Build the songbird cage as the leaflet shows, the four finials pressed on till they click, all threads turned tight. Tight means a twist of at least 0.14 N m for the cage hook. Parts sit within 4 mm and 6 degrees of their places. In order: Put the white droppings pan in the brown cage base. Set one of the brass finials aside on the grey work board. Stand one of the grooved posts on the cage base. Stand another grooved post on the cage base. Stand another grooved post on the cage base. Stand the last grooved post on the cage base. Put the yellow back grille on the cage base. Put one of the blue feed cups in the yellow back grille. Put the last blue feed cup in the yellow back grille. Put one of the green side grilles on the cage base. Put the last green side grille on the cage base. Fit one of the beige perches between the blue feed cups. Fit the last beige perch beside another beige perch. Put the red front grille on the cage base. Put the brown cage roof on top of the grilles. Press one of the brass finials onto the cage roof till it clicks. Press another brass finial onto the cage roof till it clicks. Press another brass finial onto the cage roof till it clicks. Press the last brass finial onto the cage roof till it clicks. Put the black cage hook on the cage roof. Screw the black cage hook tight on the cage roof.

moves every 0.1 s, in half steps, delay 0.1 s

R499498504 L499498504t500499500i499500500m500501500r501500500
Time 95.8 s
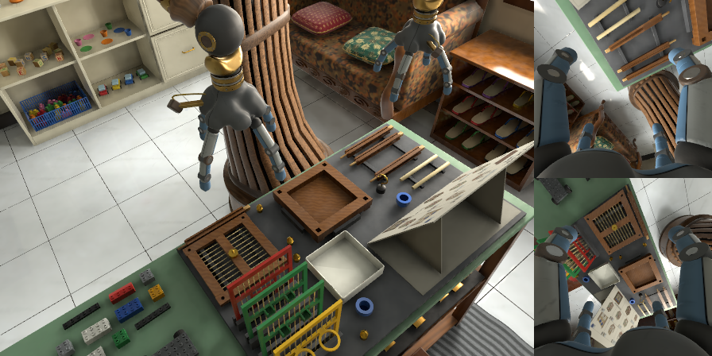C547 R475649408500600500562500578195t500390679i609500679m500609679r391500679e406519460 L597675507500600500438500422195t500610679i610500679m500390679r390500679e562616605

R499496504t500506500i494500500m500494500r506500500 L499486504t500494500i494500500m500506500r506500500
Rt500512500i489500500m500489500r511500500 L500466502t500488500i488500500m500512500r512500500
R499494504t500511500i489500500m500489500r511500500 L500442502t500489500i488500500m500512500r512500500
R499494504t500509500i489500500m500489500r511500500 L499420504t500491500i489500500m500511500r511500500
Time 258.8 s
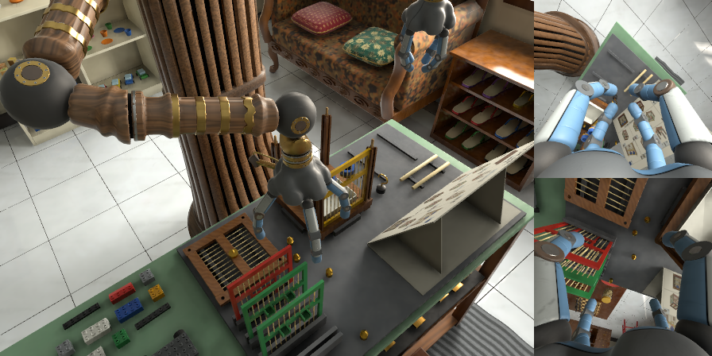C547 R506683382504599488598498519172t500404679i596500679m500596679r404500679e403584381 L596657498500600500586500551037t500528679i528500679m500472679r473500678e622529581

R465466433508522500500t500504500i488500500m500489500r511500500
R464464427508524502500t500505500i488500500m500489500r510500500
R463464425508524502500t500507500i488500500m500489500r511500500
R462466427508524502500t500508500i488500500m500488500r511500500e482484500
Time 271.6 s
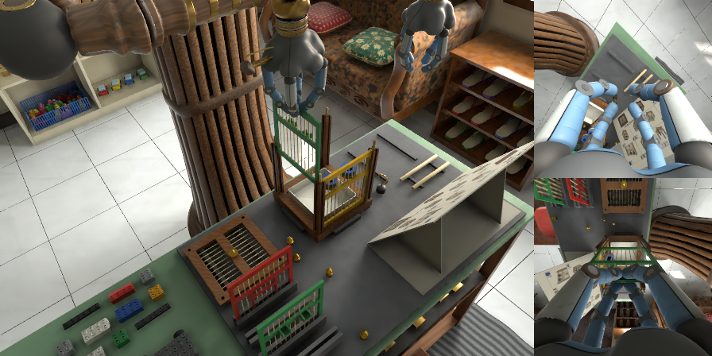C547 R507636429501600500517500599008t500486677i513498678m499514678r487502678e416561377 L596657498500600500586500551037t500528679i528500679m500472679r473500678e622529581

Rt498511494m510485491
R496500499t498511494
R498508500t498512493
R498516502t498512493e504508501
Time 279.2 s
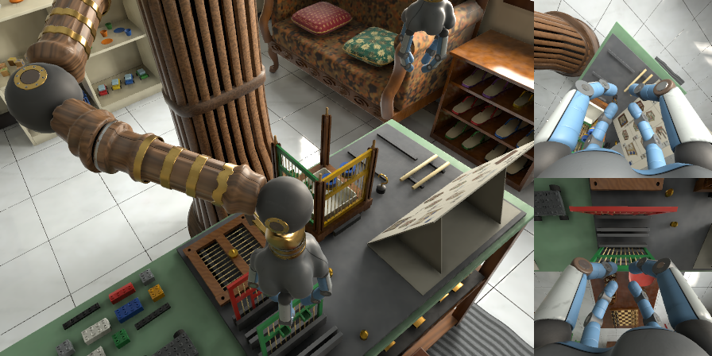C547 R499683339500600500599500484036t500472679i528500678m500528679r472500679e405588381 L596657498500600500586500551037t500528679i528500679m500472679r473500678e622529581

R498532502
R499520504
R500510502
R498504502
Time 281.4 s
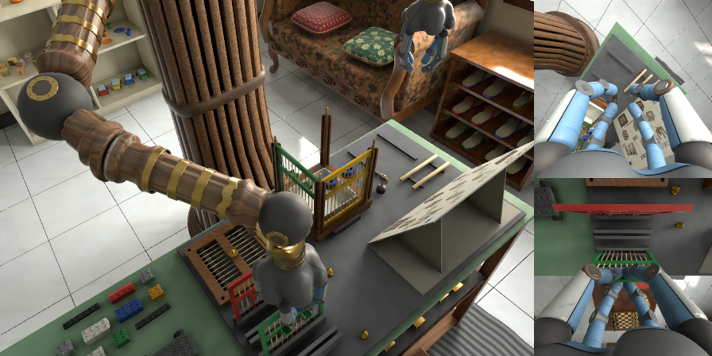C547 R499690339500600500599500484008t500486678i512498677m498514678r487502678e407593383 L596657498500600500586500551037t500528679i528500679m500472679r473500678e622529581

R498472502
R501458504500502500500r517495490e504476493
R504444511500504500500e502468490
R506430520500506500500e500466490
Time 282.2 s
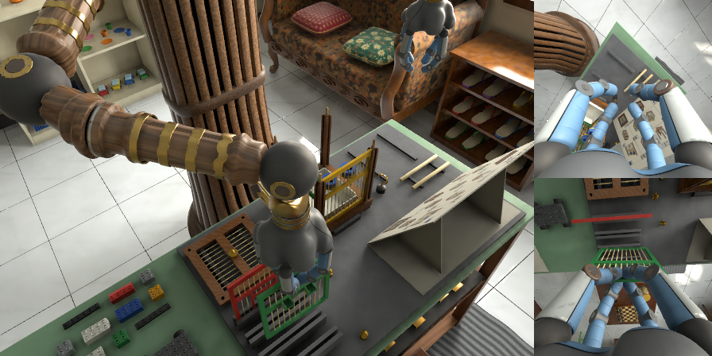C547 R502667345501600499597499475007t500486678i512498677m498514678r487502678e403581380 L596657498500600500586500551037t500528679i528500679m500472679r473500678e622529582

R521408555502522500500m504485491r517493490e512462492
R523406556502522500500e514460493
R523406558502524500500e522462492
R521408557502524500500t499511494i487506492r517492490e524458493
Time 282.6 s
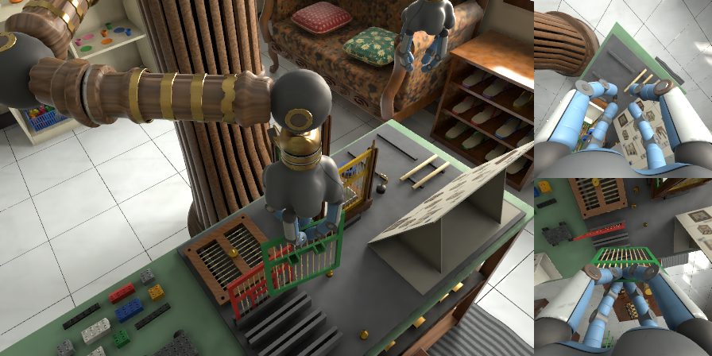C547 R507647357500600499591499459007t500486678i512498677m498513678r487502678e404572379 L596657498500600500586500551037t500528679i528500679m500472679r473500678e622529581

R521408557502524500500
R522414560502526500500
R525428566502530500500
R525444577502534500500t499511494i488507493r517491490e531472496
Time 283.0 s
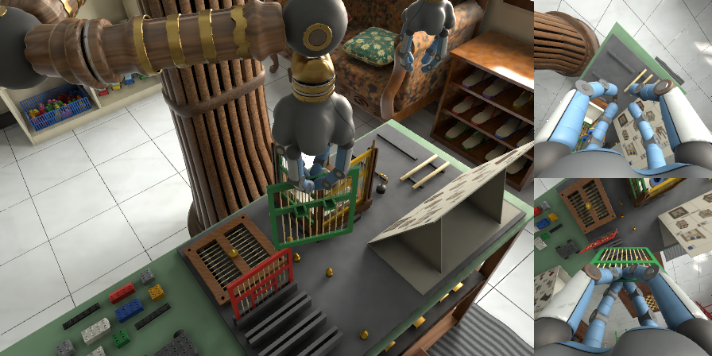C547 R512625372500600499580500440007t500486678i512498677m498513678r487502678e409562377 L596657498500600500586500551037t500528679i528500679m500472679r473500678e622529581

R525460585502540500500
R526476589500546500500
R529486596500548498500
R529492598502550498500t499511493i488508492m505486491r517490489e551496498
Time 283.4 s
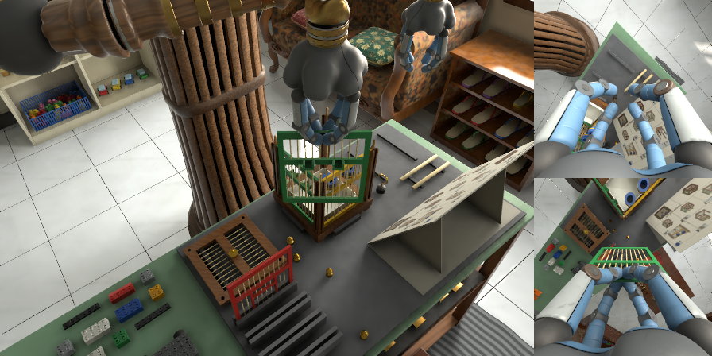C547 R518618388500600499560499420007t500486678i513498677m498513678r487502678e415558377 L596657498500600500586500551037t500528679i528500679m500472679r473500678e622529581

R526494599502550500500e557492502
R528494600502548500500e563496503
R532498601502542498500e566500506
R534500601502536498500e572500509
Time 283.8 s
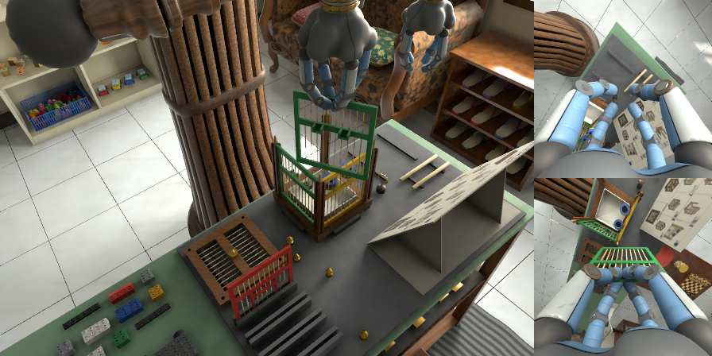C547 R525617410500600499526499404007t500486678i513498677m498513677r487501678e427557377 L596657498500600500586500551037t500528679i528500679m500472679r473500678e622529581

R536502601502532500500e579500512
R538502602500528500500t499511494i488509493m505486492r517489490e586496518
R538504600500524498500t499511494e585498522
R535506595500520498500t499511494m506486492
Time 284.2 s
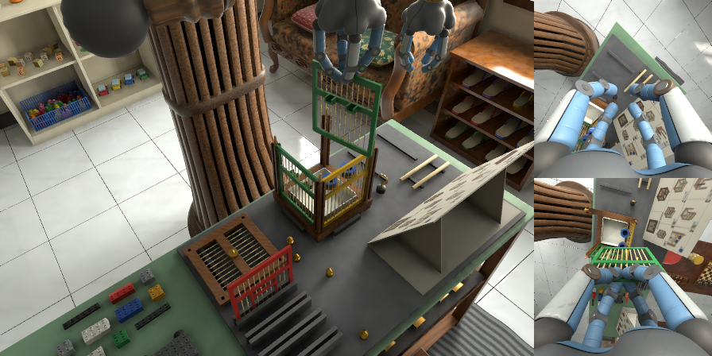C547 R534617432500600499501499400007t500486678i513499677m498513677r487501678e445555380 L596657498500600500586500551037t500528679i528500679m500472679r473500678e622529581

R531508584502518498500t499511493
R525512568502516498500t499511493i488510493r517489489
R516512548500512498500t499511493
R508510530500508500500t499511494
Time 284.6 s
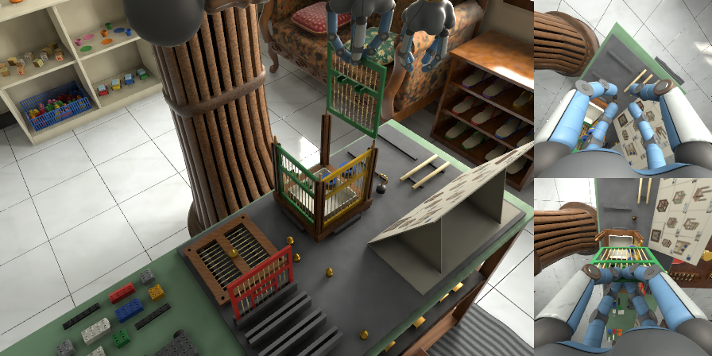C547 R542620451500600500487500401008t500486678i513499677m499514678r487501678e461556386 L596657498500600500586500551037t500528679i528500679m500472679r473500678e622529581

R501508515t498511494
R499504506502500498500t498511494
Rt498511494
Rt498511493
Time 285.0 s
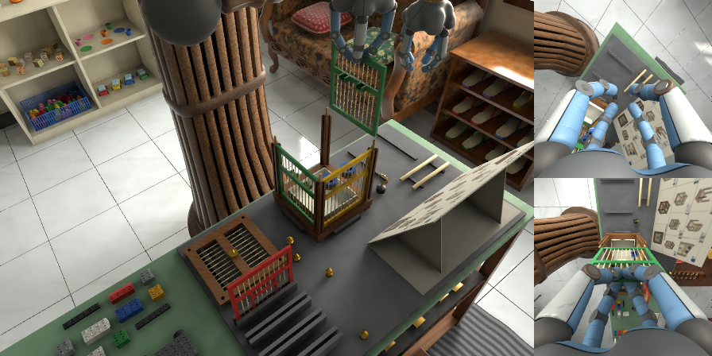C547 R544622455500600500483500401008t500486678i513499677m499514678r487501678e465557387 L596657498500600500586500551037t500528679i528500679m500472679r473500678e622529581

Rt498511493
Rt498511493
Rt498511494m507486492
Rt498511494
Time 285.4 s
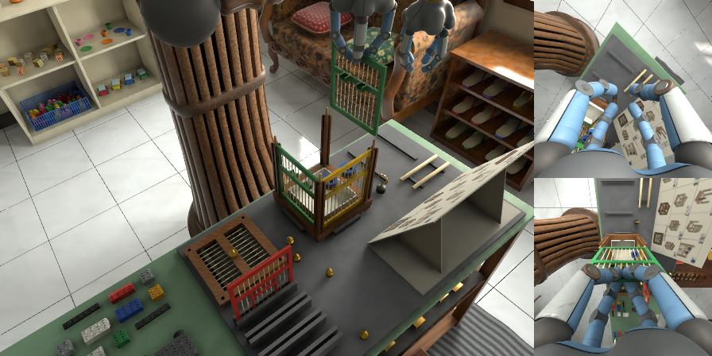C547 R544622456500600500483500401008t500486678i513499677m499514678r487501678e465558387 L596657498500600500586500551037t500528679i528500679m500472679r473500678e622529581

R494498499t498511494
Rt498511493
Rt498512493
Rt498512493
Rt498511494
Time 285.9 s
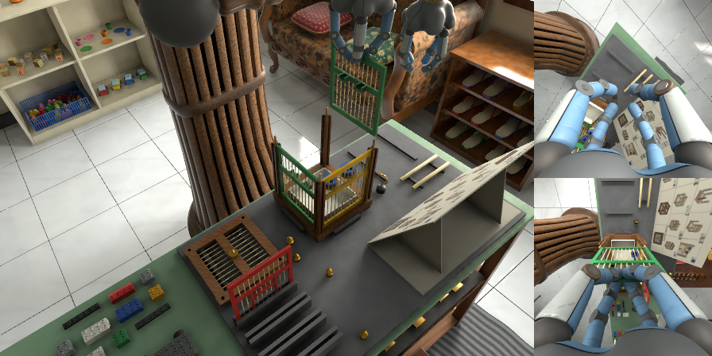C547 R544622455500600500483500401008t500486678i513499677m499514678r487502678e465558387 L596657498500600500586500551037t500528679i528500679m500472679r473500678e622529581

Rt498511494
R498498498502500502500t498511493
R501498494505500505500t498512493
R504496489507500508500t498512493e502502500
R507498487509500508500t498511493e502504500
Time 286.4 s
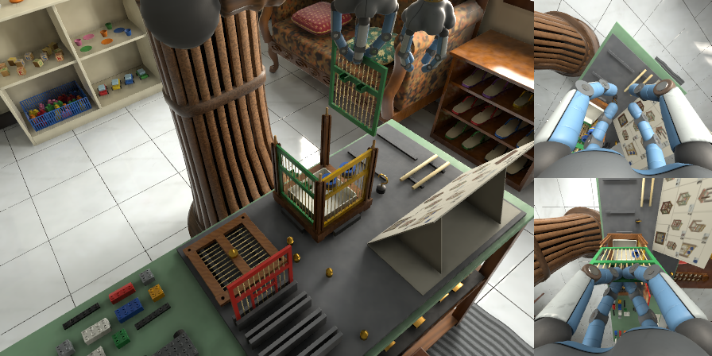C547 R544622454497600503483502401008t500486678i513499677m499514678r487502678e465558387 L596657498500600500586500551037t500528679i528500679m500472679r473500678e622529581

R504504491507500506500t498511493
R501512494503502505500t498511493
R498516498t498511493
R498516500500500500500t498512493
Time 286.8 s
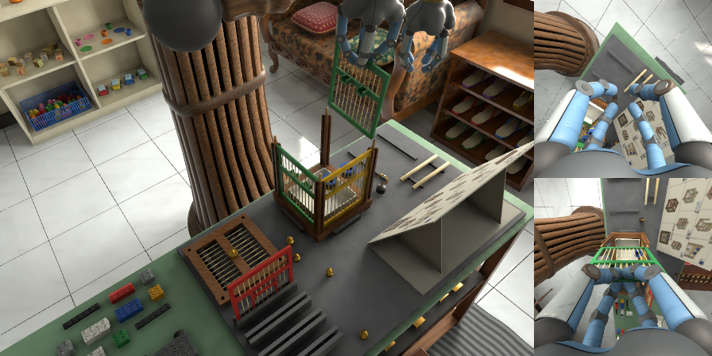C547 R546623452493599507482506402008t500486678i513499677m499514678r487502678e466560387 L596657498500600500586500551037t500528679i528500679m500472679r473500678e622529581

R498514500t498512494m508486492
R496512497t498511494
R496510499t498512493
R498506500t498512493
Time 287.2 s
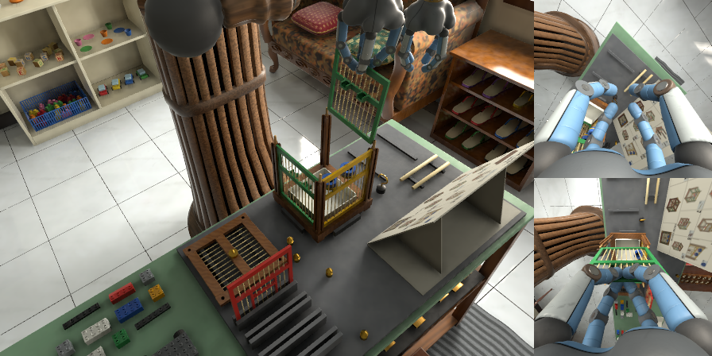C547 R546627452493599507482506402008t500486678i513499677m499514678r487502678e466562387 L596657498500600500586500551037t500528679i528500679m500472679r473500678e622529581

R498502502t498512493
Rt498511493
Rt498512493
Rt498512493
Rt498512493
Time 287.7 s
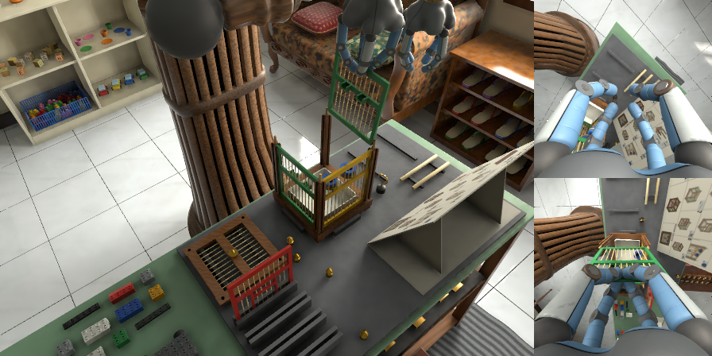C547 R546628452493599507482506402008t500486678i513499677m499514678r487502678e466563388 L596657498500600500586500551037t500528679i528500679m500472679r473500678e622529581

R496500499t498511493
R496504499500500498500t498512493
R496508501t498512493
R496510501t498512493
R495512503498500498500t498512493
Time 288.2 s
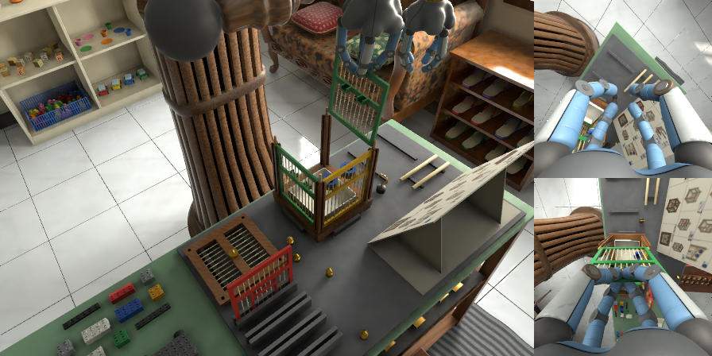C547 R546629452493600507482506402008t500486678i513499677m499514678r487502678e465563387 L596657498500600500586500551037t500528679i528500679m500472679r473500678e622529581

R490512508495500497500t498512493
R487512514493500494500t498512493
R487512516493500494500t498512493e502496500
R487512514493500494500t498512493
